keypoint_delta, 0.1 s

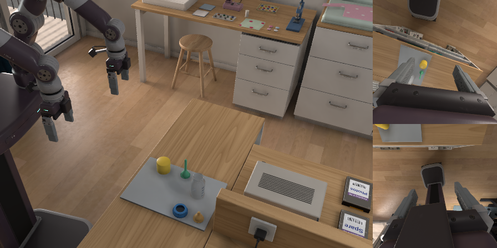R -392 801 942, 0 100 0, -25 0 -97, 94. L -237 803 1209, 0 100 0, 25 0 97, 94. Base. Camera 1173, 1 64 77, 100 -2 0

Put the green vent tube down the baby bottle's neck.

R503500503499501500499500500 L503501503499501500499501500 B523526490
